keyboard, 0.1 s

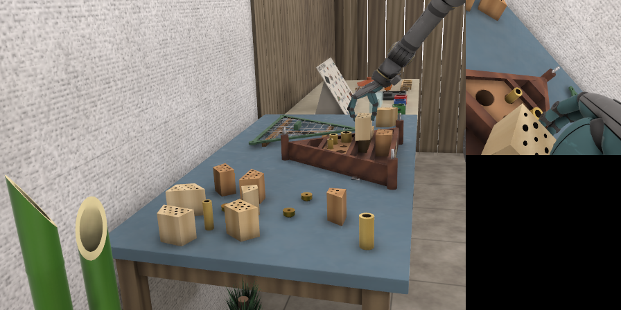R 380 353 1495, 0 100 1, -94 0 35, 37, tips 13 13 104, 20 63 105, 5 63 105. Base. Camera 491, -2 28 96, 100 8 0

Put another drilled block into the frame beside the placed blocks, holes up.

> f1 w1 x14
